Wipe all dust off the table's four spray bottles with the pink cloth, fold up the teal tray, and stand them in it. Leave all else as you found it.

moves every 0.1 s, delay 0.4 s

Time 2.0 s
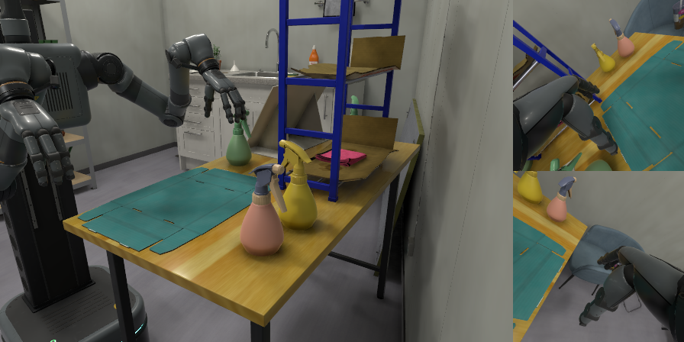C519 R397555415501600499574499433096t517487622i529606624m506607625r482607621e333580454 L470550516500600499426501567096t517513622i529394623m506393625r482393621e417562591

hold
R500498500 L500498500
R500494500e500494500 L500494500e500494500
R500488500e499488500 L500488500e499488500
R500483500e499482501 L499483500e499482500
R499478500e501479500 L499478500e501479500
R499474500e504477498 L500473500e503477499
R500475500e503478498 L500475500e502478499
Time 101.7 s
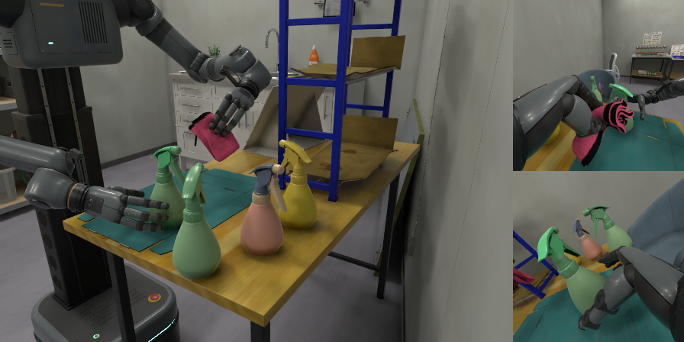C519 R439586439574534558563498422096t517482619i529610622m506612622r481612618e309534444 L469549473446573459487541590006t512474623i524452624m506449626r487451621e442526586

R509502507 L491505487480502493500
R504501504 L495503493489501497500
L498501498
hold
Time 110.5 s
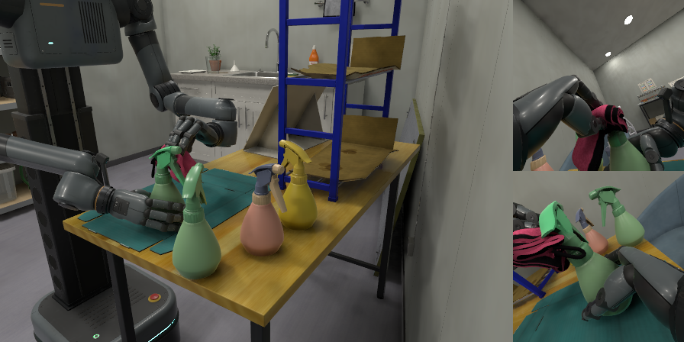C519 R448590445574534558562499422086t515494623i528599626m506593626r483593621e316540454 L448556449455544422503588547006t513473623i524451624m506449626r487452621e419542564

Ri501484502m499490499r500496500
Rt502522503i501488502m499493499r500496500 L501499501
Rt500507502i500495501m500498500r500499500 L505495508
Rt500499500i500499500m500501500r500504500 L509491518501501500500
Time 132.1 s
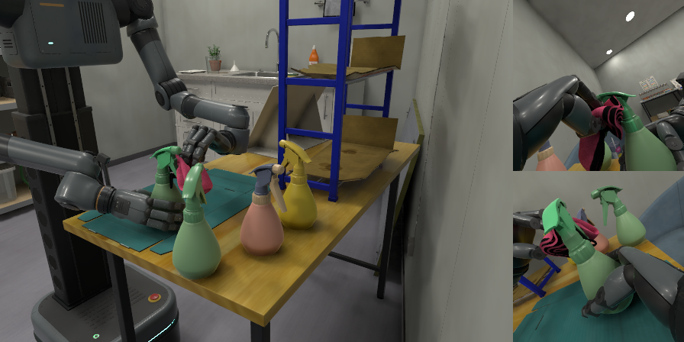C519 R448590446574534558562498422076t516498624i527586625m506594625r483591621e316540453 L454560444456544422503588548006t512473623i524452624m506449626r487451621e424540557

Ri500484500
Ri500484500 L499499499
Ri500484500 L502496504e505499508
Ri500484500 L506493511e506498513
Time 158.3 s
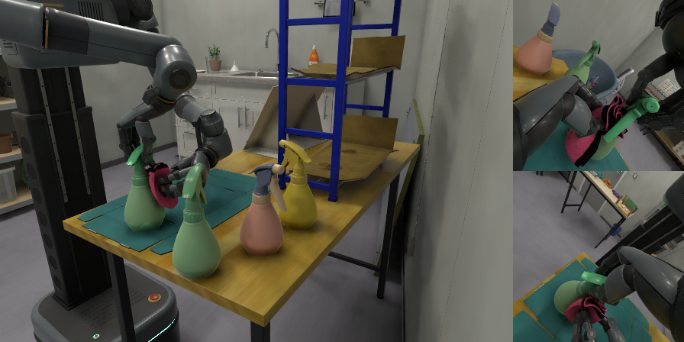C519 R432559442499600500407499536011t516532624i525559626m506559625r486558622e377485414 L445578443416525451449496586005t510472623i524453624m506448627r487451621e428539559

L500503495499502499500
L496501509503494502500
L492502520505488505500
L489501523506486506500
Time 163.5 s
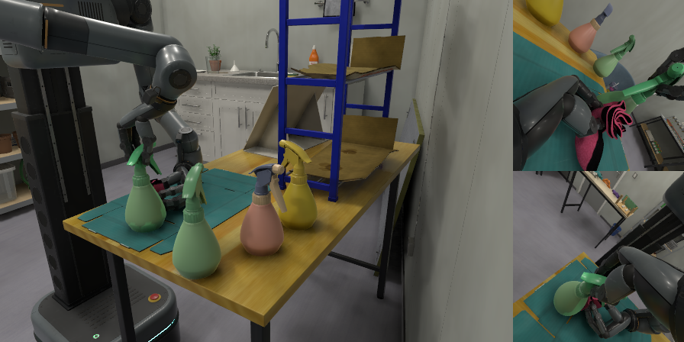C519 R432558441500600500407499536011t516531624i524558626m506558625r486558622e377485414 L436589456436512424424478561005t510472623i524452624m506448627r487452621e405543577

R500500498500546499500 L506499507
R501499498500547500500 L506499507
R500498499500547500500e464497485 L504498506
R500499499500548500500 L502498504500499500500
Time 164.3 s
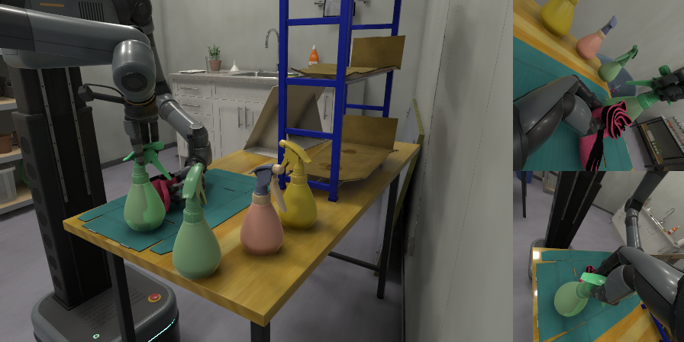C519 R433557440499600499495501600011t516531624i524558626m506558625r486558622e355484404 L443587463436512424424478561005t510472623i524452624m506448627r487452621e406542582

R499499500500537499500 L496501496
R499499501500527499500e484493499 L495501495
R499503502501515499500 L491501489
R500507501 L487502484
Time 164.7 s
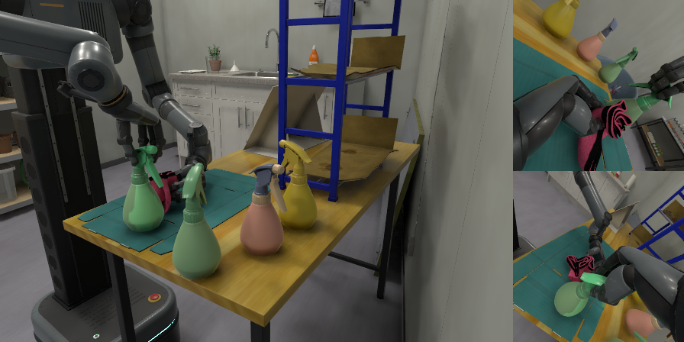C519 R433557439499600499554501584011t516531624i524558626m506558625r486558622e343480401 L443586463437512424423478560005t510472623i524452624m506448627r487452621e406542582

R500507500 L487503484
L489503487
R499504501 L494502493
L498500497
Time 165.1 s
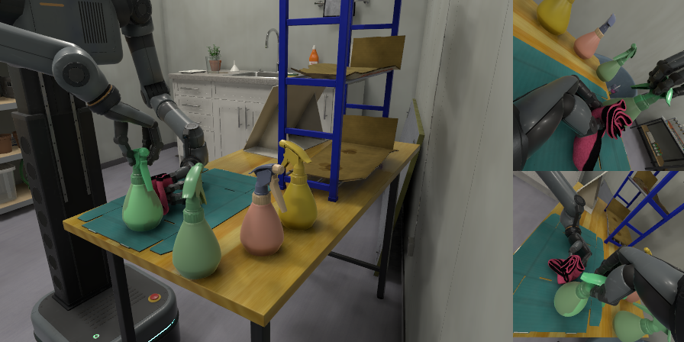C519 R433558440500600500578500562011t516531624i524558626m506558625r486558622e335477400 L440587460437512424423478560005t510472623i524452624m506448627r487452621e406542580

hold
hold
hold
hold
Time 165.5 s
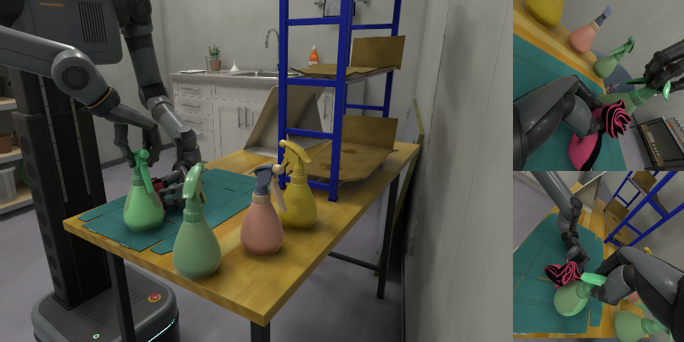C519 R433559439501600500578499562010t516531624i524558626m506558625r486558622e335478400 L436588455436512424423478560005t510472623i524452624m506448627r487452621e404543577

hold
L502501499
hold
L501500499
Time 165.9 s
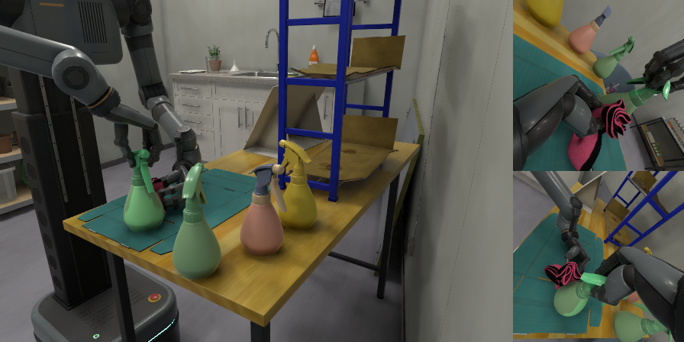C519 R433559439501600500578499562010t516531624i524558626m506558625r486558622e335478400 L436588455436512424423478560005t510472623i524452624m506448627r487452621e405543577

hold
hold
L497502500500498501500
L491504502499494503500
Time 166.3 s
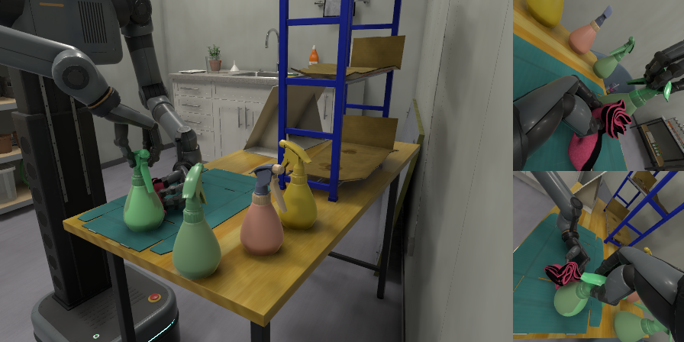C519 R433559439501600500578499562010t516531624i524558626m506558625r486558622e335478400 L436588455436512424423478560005t510472623i524452624m506448627r487452621e405543577

Ri498477489m500488495r500494498 L491497501498494503500
L496484497
L501471490500500500500
L505463484501502499500
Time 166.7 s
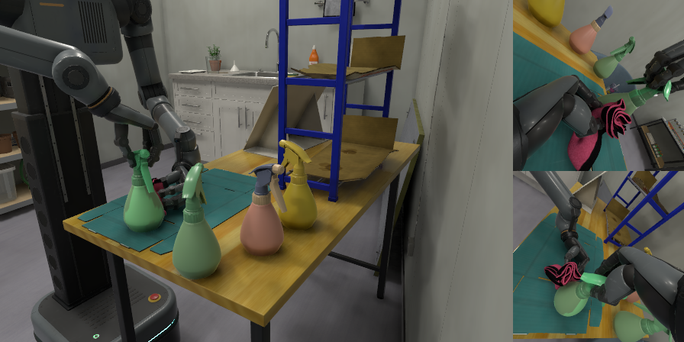C519 R433559439500600500578500562010t516531624i524558626m506558625r486558622e335478400 L434588455439510421422477557005t510472623i524452624m506448627r487452621e402543577

L506461483501503499500
L503464487
Rt506538482i498476489m500487494r501493497 L502480493500501499500
L504501498500503498500
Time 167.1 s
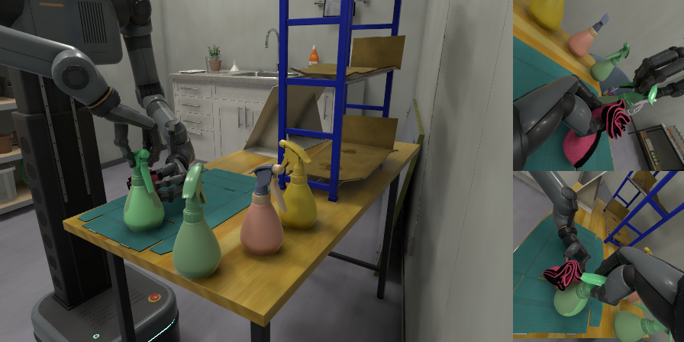C519 R433559439501600500578499562010t515531624i524558625m506558625r486558622e335478400 L434580453440509420421477556005t510472623i524452624m506448627r487452621e401543580

L504506499501505498500
L504494496501505497500
L503494495501504497500
L501512500
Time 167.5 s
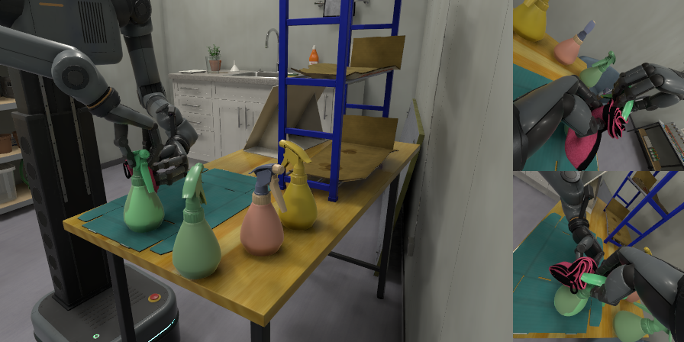C519 R433559439501600500578499562010t515531624i524558625m506558625r486558622e335478400 L435569449437512423423478560005t510472623i524452624m506448627r487452621e405543578

L501529507500500501500
L502539514500498502500
L500540514500498501500
L498538508
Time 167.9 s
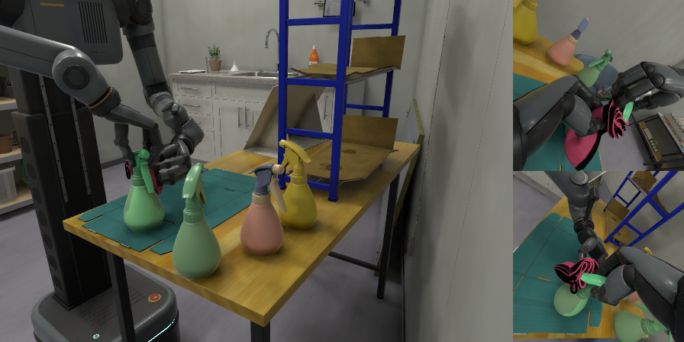C519 R433559439500600500578500562010t515531624i524557625m506558625r486558621e335478400 L436569448433515427426480564005t510472623i524452624m506448627r487452621e408543578

L495526504500497501500
L488514503499494504500
L492505501499496503500
L504500497500503498500
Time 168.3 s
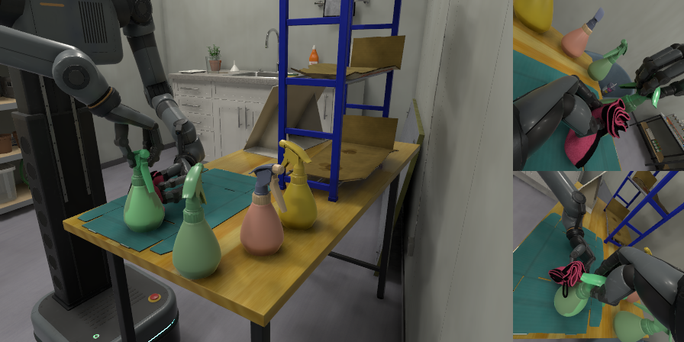C519 R433559440500600500578500562010t515530624i524557625m506558625r486558621e335478400 L437586454435513425425479562005t510472623i524452624m506449626r487452621e409543577

L514499493501508495500
L517499489502510494500
L511493487502508495500
L502481487
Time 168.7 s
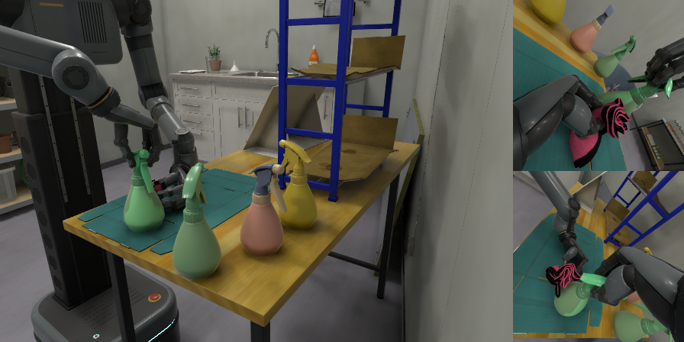C519 R433559439501600500578499562010t515530624i524557625m506558625r487557621e335478400 L435589454436512424423479561005t510472623i524452624m506449627r487452621e406543577

L495469487
L491460484499501500500
L492460485
L494463489
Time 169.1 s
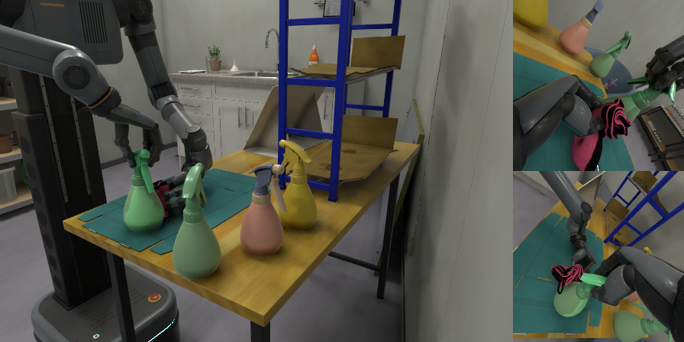C519 R433559439500600500578500562010t515530624i524557625m506557625r487557621e335478400 L440586451430518431429482568005t510472623i524452624m506449627r487452621e415542574

L498478493500501500500
L503500497500503498500
L504505497499504497500
L502494495499505497500
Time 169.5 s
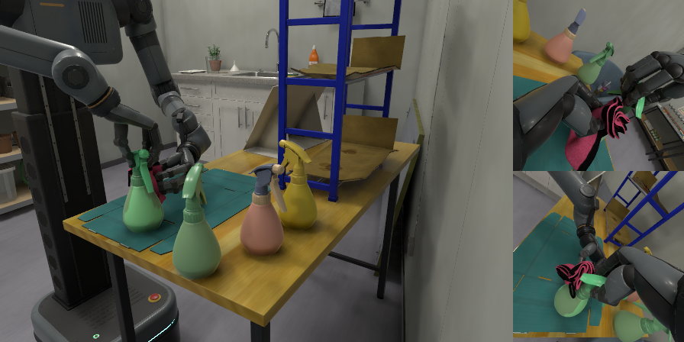C519 R433559439500600500578500562010t515530624i524557625m506557625r487557621e335478400 L437570446429518432430482569005t510472623i524452624m506449627r487453620e416541576

L501494495499504498500
L503510499
L507528504
L511538507500500500500
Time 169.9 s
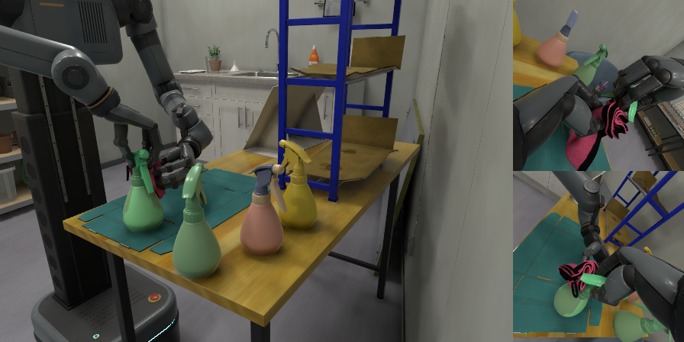C519 R433559439500600500578500562010t515530624i524557625m506557625r487557621e335478400 L438569445426521436433485573005t510473623i524452624m506449627r487453620e420541575

L511540507500501500500
L506537504
L499526504501498501500
L492514508501494503500
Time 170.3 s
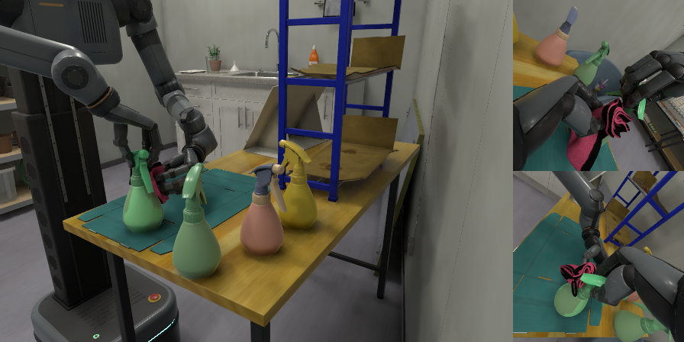C519 R433559439500600500578500562010t515530624i524557625m506557625r487557621e335478400 L441578447425521437434486574006t511473623i524452624m506449627r487453620e421541572

L492505505
L500501495500503498500
L508499486499509495500
L511499482498510494500
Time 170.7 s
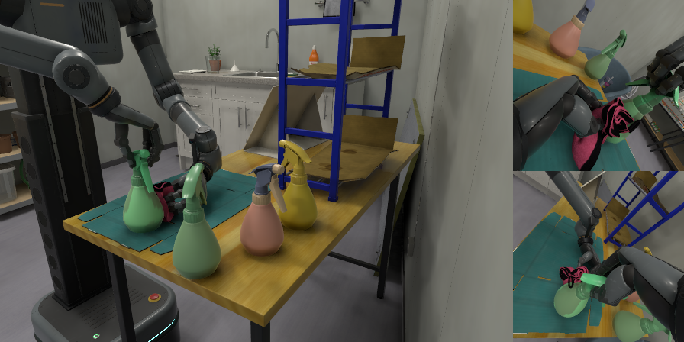C519 R433559439500600500578500562010t515530624i524557625m506557625r487557621e335478400 L442589450426519435432485572005t511472623i524452624m506449627r487453620e418542569

L507493484498508496500
L498481489499504498500
L490469492
L483462494501498500500
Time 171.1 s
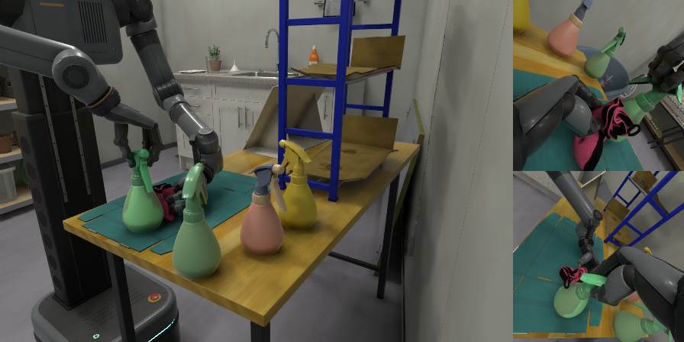C519 R433559439500600500578500562010t515530624i524557625m506557625r487557621e335478400 L444589447422523442438489578006t511473623i524452624m506449627r487453620e423541563

L483460494500498501500
L487464495
L495478496
L500499496499503499500
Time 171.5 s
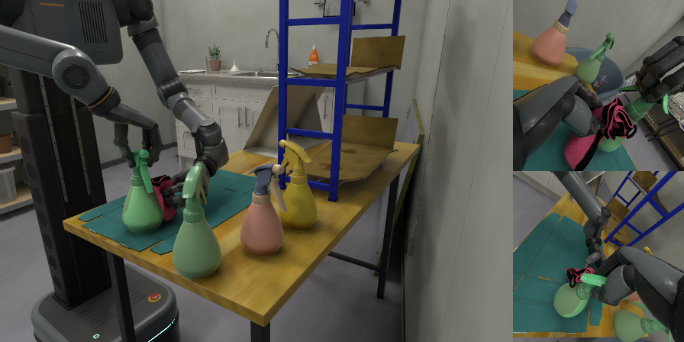C519 R433559439500600500578500562010t515530624i524557625m506557625r487557621e335478400 L442578444421524444440490580006t511473623i524452624m506449627r487453620e425540567

L502504495498505498500
L500493494497505498500
L500494495498504498500
L503510497
